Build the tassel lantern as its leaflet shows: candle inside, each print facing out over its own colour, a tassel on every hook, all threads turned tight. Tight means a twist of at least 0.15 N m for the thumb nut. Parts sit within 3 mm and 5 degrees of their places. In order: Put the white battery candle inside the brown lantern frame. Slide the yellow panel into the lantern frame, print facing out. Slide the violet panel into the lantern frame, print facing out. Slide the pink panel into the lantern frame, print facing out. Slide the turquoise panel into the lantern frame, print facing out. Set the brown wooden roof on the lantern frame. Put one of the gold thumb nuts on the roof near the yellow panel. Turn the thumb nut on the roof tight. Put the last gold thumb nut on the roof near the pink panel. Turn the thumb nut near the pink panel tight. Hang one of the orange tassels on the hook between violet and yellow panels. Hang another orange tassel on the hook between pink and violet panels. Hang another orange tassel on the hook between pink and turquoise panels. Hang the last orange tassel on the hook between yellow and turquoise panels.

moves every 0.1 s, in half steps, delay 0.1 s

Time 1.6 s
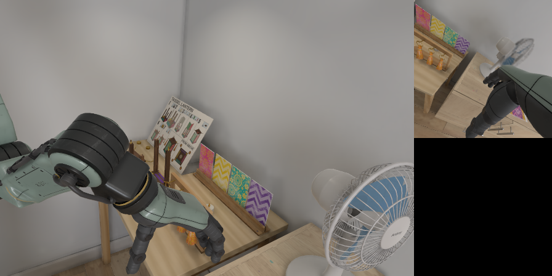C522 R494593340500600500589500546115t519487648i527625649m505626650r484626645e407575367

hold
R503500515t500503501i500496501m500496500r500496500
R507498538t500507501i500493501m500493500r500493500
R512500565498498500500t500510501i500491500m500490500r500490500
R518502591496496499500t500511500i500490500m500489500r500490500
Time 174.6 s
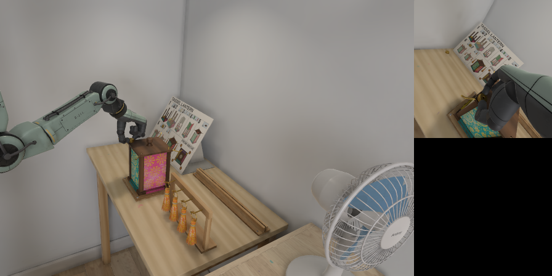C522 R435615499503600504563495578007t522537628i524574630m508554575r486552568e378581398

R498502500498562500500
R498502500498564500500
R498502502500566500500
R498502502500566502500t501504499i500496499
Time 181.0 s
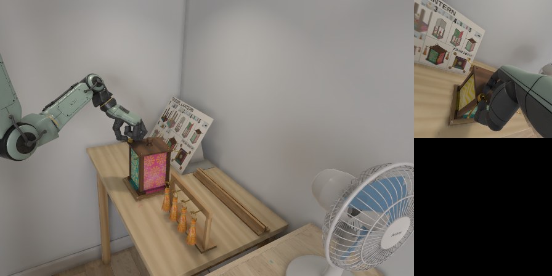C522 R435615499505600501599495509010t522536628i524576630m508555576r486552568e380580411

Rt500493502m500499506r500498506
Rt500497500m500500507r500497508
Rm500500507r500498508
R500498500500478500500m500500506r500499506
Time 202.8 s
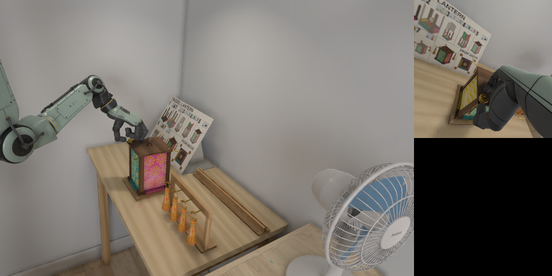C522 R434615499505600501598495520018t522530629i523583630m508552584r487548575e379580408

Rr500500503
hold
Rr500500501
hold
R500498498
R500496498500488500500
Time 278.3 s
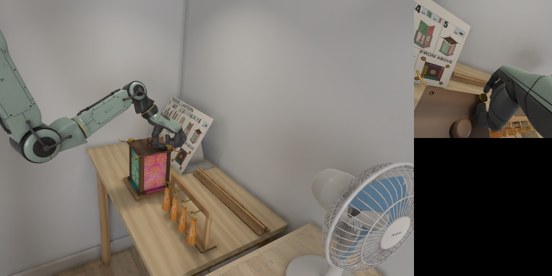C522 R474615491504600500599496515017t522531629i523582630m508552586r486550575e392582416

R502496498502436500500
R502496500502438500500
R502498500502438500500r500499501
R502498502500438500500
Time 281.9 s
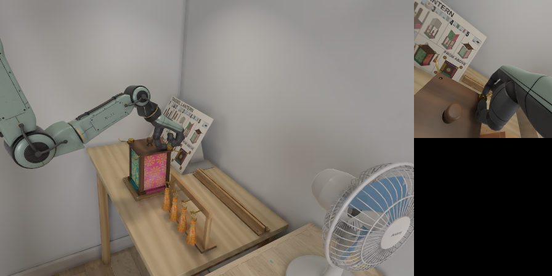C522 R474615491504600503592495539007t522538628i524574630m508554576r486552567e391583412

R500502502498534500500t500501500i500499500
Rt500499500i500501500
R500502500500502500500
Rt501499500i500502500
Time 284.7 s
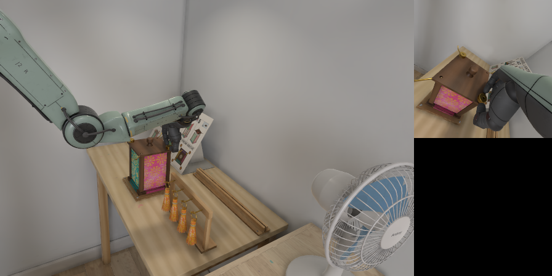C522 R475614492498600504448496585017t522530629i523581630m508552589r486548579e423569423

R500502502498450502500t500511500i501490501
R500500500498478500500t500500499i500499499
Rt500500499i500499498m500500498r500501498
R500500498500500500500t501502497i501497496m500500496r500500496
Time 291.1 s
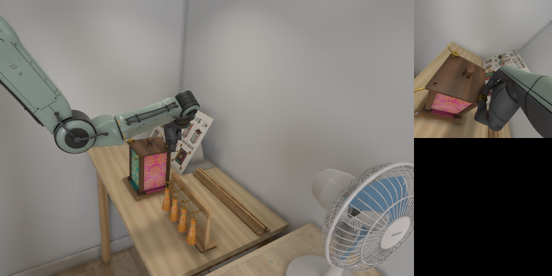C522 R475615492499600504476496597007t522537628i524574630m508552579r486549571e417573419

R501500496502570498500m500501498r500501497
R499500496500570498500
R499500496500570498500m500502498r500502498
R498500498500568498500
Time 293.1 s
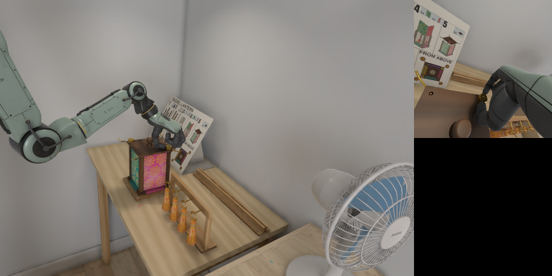C522 R474615491505600501599495513015t522532629i524578630m508554576r486552567e392582416

Rt500501499i500502500m500500507r500499506
R502500500500484500500m500500507r500499507
R502498500500458500500i500499500m499499506r500499506
R502498498500440500500m499499505r500498505
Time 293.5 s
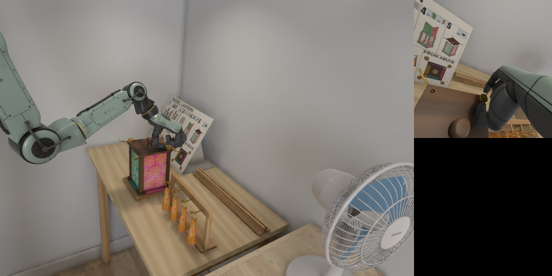C522 R474615491504600501597496522018t522531628i523582630m508553586r486550576e392582416

R502494498500436500500
R502494500502438500500
R502498502502438500500
R502500500500438500500
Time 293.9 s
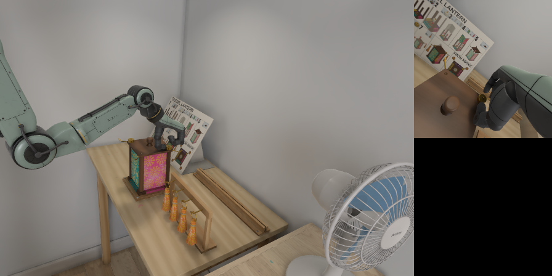C522 R475614491503600503577496564017t522531628i523582630m507552589r486548580e393583411

R502500500500436500500
R502500500502436500500
R502502502502434502500
R502504502500436502500
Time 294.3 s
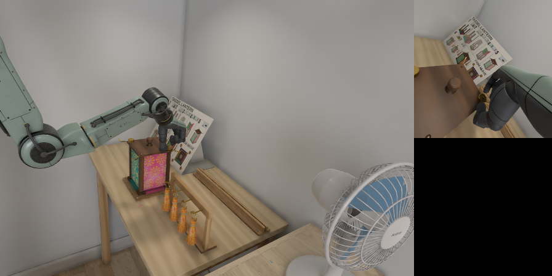C522 R475614492502600504538495592017t522531628i523582630m507552589r486548580e398582411

R502502500500460500500
R500500500
hold
hold
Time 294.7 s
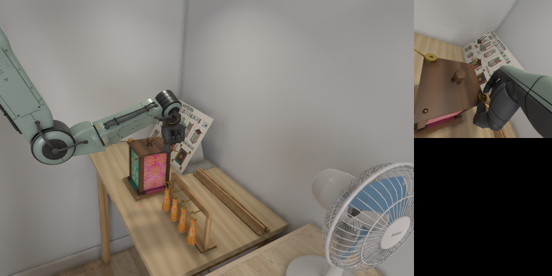C522 R475615492501600505514495599017t522531628i523582630m507552589r486548580e405580413

R498502500
R498506502t500501500i500499500
Rt500505500i500495500
R498502500t500508500i501492500
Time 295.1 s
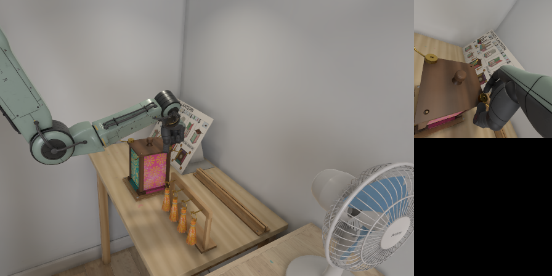C522 R475615492501600505515495599016t522532628i523581630m507552589r486548580e405580413

Rt500508500
Rt500501499i500499499m500500499r500500499
Rt501505497i501495497m501500497r500500497
Rt502510495i502490494m501500496r500500496
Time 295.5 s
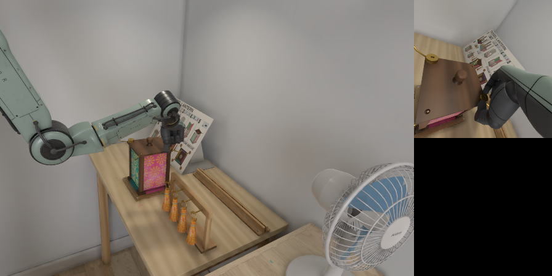C522 R474615492501600505515495599009t522536628i524576630m507552589r486548579e405580413

Rt502511495m500500496
R500498500500502500500t501513495i502488495m500500496r500500496
R500498500500514500500m500500496
R500498500500528500500i502487495m500500496r500500497
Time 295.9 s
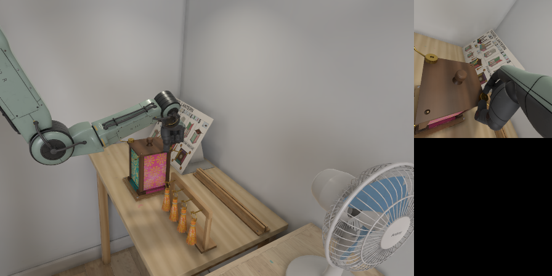C522 R475616492501600504517495599007t522538628i524575630m508553583r486548574e404580413

R500500500500536500500t502513494i502487494m500500496r500501497
R500500500500536500500m500500496r500501497
R500500498500536500500
R500500498500536500500m500501497r500501497
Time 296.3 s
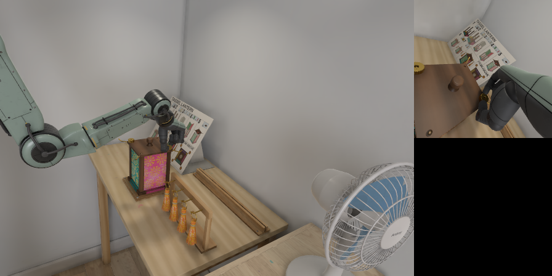C522 R474615492502600504541495591007t520538628i524575630m508553578r486549571e399582411

R500500500500536500500
R500500500500536500500
R500500498500536500500t505514494r500502499
R498500498498536500500
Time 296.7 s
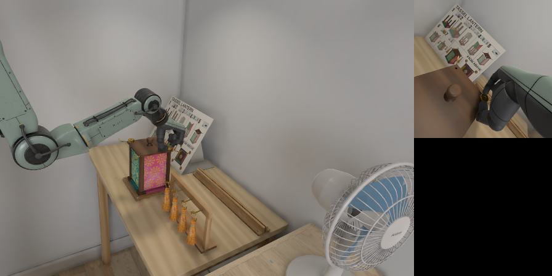C522 R474615492503600504564495576007t519538628i524574630m508554576r486550568e395583410

R498500500498536500500
R498500500500536500500
R498500500500536500500
R500500500500536500500
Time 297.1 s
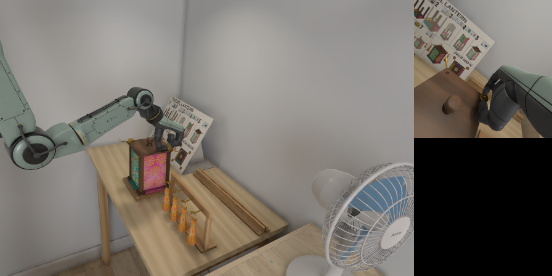C522 R474615491504600503582495556007t519538628i524574630m508554576r486552567e392584410

R500500500500536500500
R500500500498536500500
R500500500498536500500
R500500498500534500500
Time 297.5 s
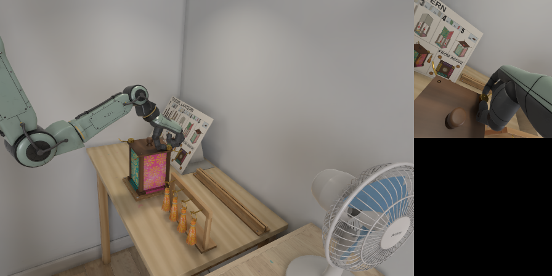C522 R474615492504600502594495533007t519538628i524574630m508554576r486552567e391583412

R500500498500522500500t507514494
hold
hold
Rt505511496i501491496
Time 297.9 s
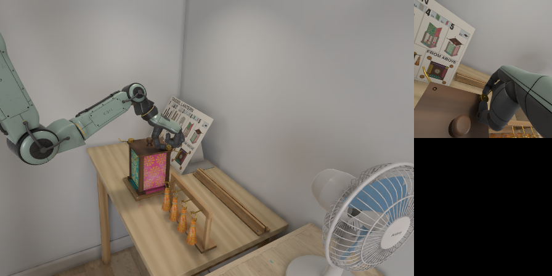C522 R474615491505600501598495521007t519538628i524574630m508554576r486552567e391583415

Rt501504499i500497499
Rt499500500i500501500
Rt500499500
Rt500499500i500501500
Rt500498500i500501500
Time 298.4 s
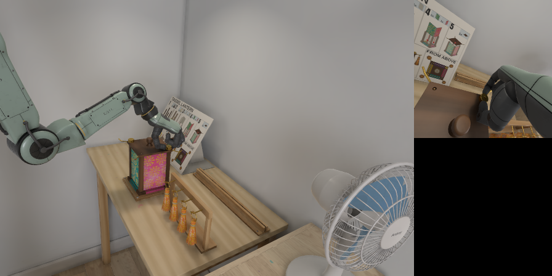C522 R474615491505600501598495520009t519537628i524576630m508554576r486552567e392583415

Rt500496501i500503500
Rt501494500i499506500m500499504r500499503
Rt502495500m500499508r500499506
Rt503497500m500498509r500499506
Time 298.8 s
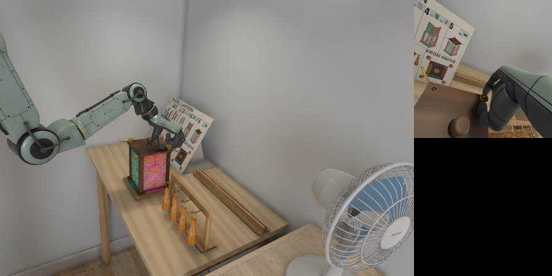C522 R474615491505600501598495520014t519533629i524579630m508553577r486551568e392583415

Rm500500507r500499507
Rt502500500m500500506r500499506
Rt501501500m500501504r500498505
hold
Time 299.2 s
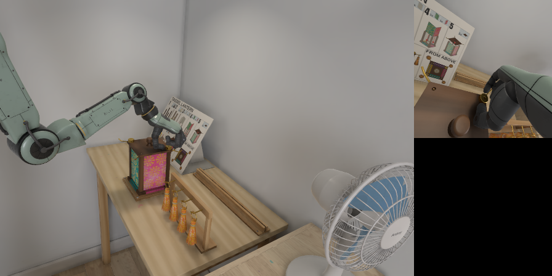C522 R474615491505600501598495520018t522530629i523582630m508552587r487550577e392583415

hold
R500480500
R500460500
R500454500
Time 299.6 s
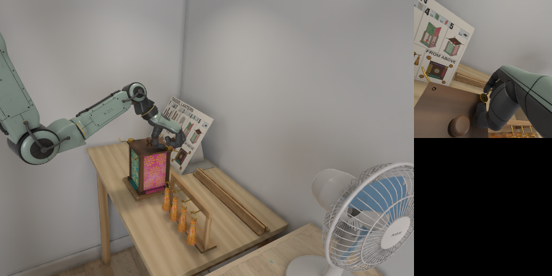C522 R474614491505600501598495520017t522531629i523582630m508553589r487548579e392583415

R500462500
R500478500
R500492500
hold
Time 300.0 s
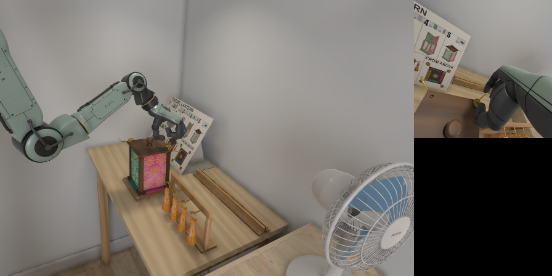C522 R474606491505600501598495520017t522531629i523582630m508553589r487548579e393582417

hold
hold
Rt500497504i499505507m499500505
Rt500486515i500518517m499502524
Rt502471520i503532519m498526549
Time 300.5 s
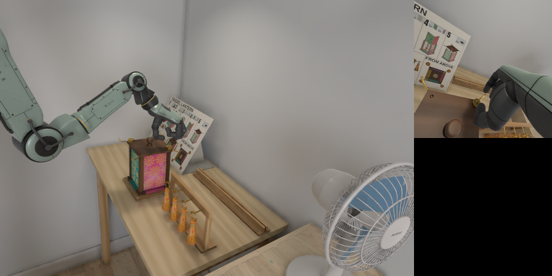C522 R474606491505600501598495520021t522529631i522585635m508552592r487548579e393582417

Rt499464514i505534510m500564552
Rt498471504i507523501m501562534
Rt496485499i506510499m502545511
Rt498494499m501520501
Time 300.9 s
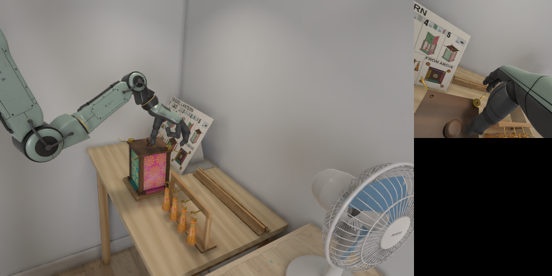C522 R474606491505600501598495520107t521491648i528623649m507612650r487548579e393582417

Ri502501500
Rt500499500
hold
hold
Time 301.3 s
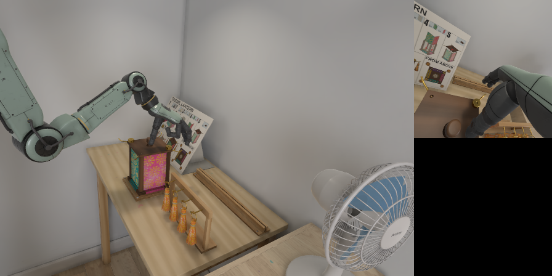C522 R474606491505600501598495520115t520487648i531625649m508625650r487548579e393582417

R496492487498492500500t500502501i500495501m500498500
R493480472498484500500t500506501i500492501m500495500
R490470455496476499500t500508501i500489501m500491500
R487464441494466499500t500510501i500490500m500490500
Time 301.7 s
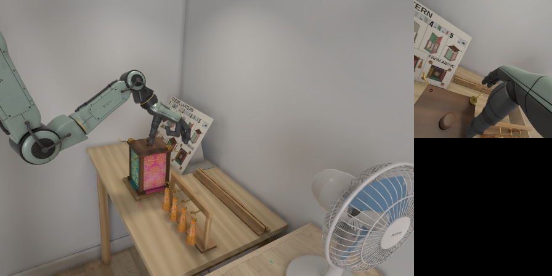C522 R473603487505600500596495528109t520491649i531618650m508622650r487548579e393582415

R484464434492458499500t500510500i500490500m501489500
R480466431491454496500t499511500i500490500m501489500
R480472433487452494500t500510500i500490500m500489500
R479476439487452492500t500510500i500490500m500489500
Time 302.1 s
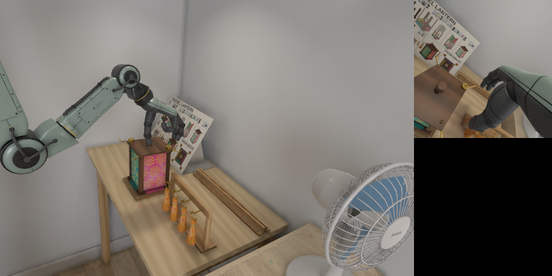C522 R469595473509600496582495558083t519504649i531605650m509608650r487548579e389585406

R480482443487450492500t500510500i500490500m500489500
R483488448485450491500t500509500i500489500m500489500
R486494453486452489500t500509500i500489500m500489500
R490498457488452490500t500509500i500489500m500489500
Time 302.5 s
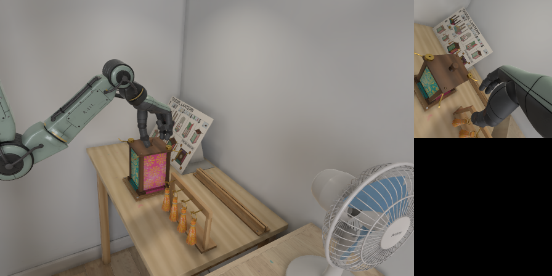C522 R466591460519598491554497584058t520516649i531592650m508594650r487548579e385586400

R491502462490452490500t500509500i500489500m500489500
R492508464490452488500t500510500i500493500m500489500
R496512467490450488500t500511500i500494500m500494500
R501516472492450488500t500502499i500496499m500498499
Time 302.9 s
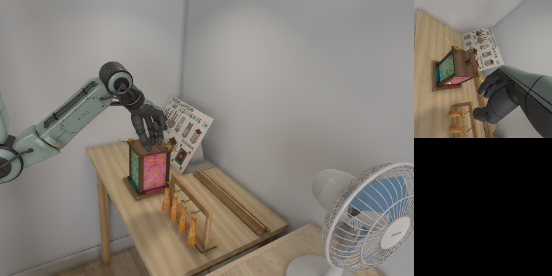C522 R464592452531595494519500598034t520527649i531580650m508580650r487548579e382586397

R505520474496452487500t501509498i499493498m500494498r500500498
R507526475498452487500t500502500i500500499m500499500r500500501
R508528477500452488500t500502500i499500500r500500501
R510532479502454488500t500508498i500498500m500497499r500500499
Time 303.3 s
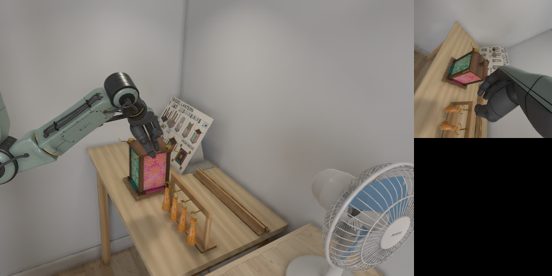C522 R466597447541591505482502598023t520534648i530575649m508577649r487548579e381586395

R511532482506460489500t499501500i500502501m500501500r500500501
R511528486507468493500t500504499i501500500m500498499r500500499
R510522492505476495500t500497502i500503501m500502501r500500501
R507514495503484496500t500498501
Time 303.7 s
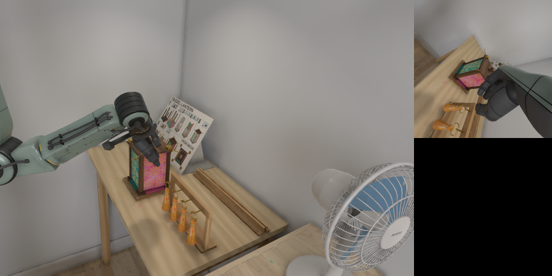C522 R468603444544587522455500590020t520537648i531576650m508576649r487548579e383586395

R503506496
R500502498m500501500
hold
hold
R500504500
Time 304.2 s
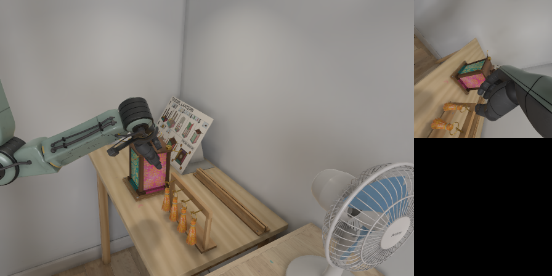C522 R469604444544587525451500587023t520535649i530578650m508578650r487548580e385586395

R500518500e498516500
R500534500e498534500
R500544500e498542500
R500544500e498542500
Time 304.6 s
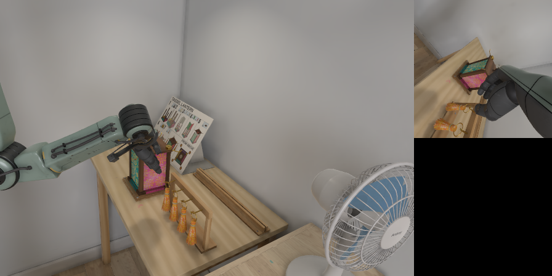C522 R469610444544587525451500587023t520535649i530578650m508578650r487548580e384589394

R500538500e500542500
R500524500e502530500
hold
hold
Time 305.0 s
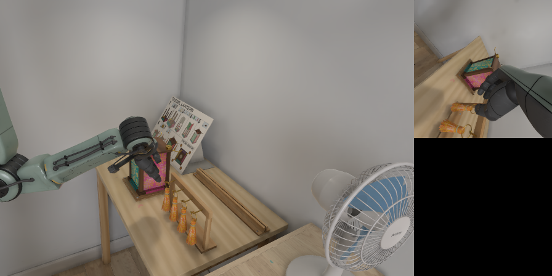C522 R469617444544587525451500587023t520535649i530578650m508578650r487548580e384598395

hold
hold
R502520500
R504542503
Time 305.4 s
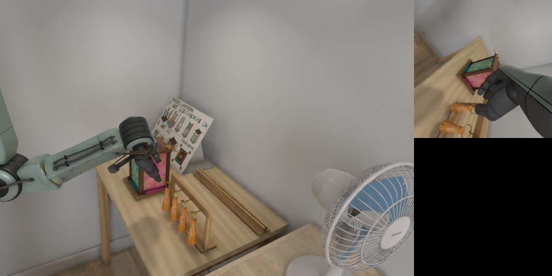C522 R469617444544587525451500587023t520535649i530578650m508578650r487548580e384598395

R505560505
R509568508
R515558509
R520540512
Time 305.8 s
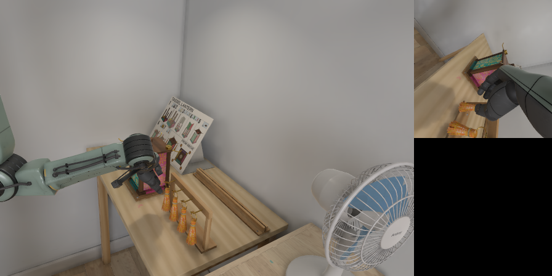C522 R470630445543587524451500587023t520535649i530578650m508578650r487548580e382598394

R527522517
R529510518
R526502513
R519500510
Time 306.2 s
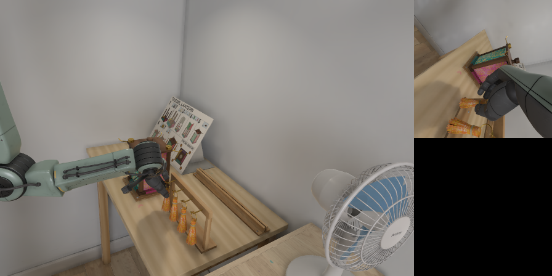C522 R476635448543587524451500587023t520535649i530578650m508578650r487548580e386597395

R509500506
hold
R500498500
hold
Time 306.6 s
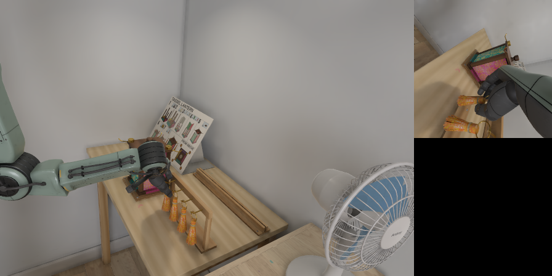C522 R478635449544587524451500587023t520535649i530578650m508578650r487548580e389597396

Rt500502500i500497500m500499500
Rt500505500i500494500m500495500
Ri500494500
Rt500505500i500493499m500495500
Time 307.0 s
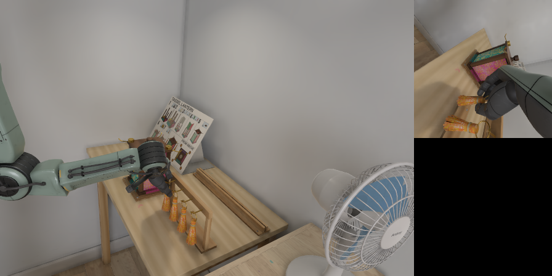C522 R478635449544587525451500587017t520538649i530574650m508575650r487548580e389597396

Rt500504500i500493499m500495500
Rt500504500m500495500
Rt500499500i500501500m500495500
Ri500501500m500498500
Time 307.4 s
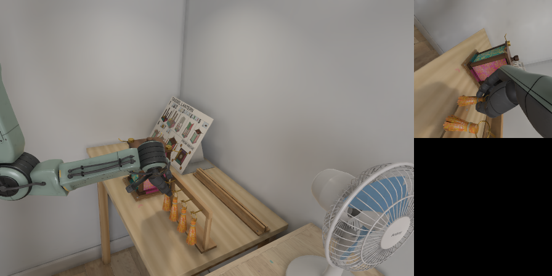C522 R478635449544587525451500587009t519540649i531568650m508569650r487548580e389597396

Rt501506498i500497499m500499499
Rt501511497i499495498m500498498r500500497
Rt501507498i499496499m500499499r500500496
Rt501507498m500498499
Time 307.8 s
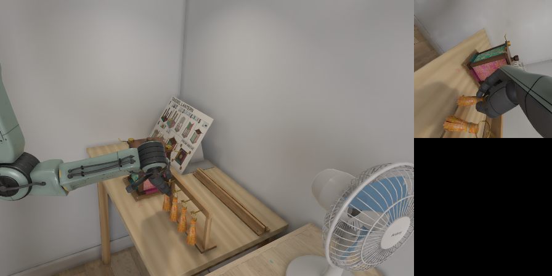C522 R478635449544587525451500587008t519541648i531568650m509569650r487548578e389597396

Rm499497499r500500496
Rt501508499i499496499
Rr500500497
R500498500t501508498i500495499r500501497
